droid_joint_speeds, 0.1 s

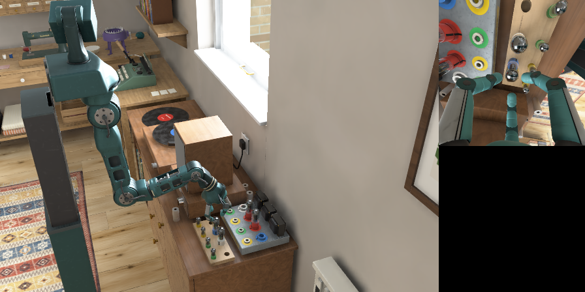R joints 7 -1 107 -5 -65 -162, 457 -38 115, 5 11 -99, -93 37 -1, 41, tips 0 -29 152, 25 14 152, -26 15 152. Torso joints 764. Base. Camera -38 -1359 1295, 31 79 -52, 92 -38 -2

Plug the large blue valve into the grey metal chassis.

[0.00, -0.01, -0.31, -0.02, 0.32, 0.03, 0.72, 0.000, 0.000, 0.000, 0.000, 0.000, 0.000, 0.000, 0.000, 0.000, 0.000, 0.000, 0.000, 0.00]
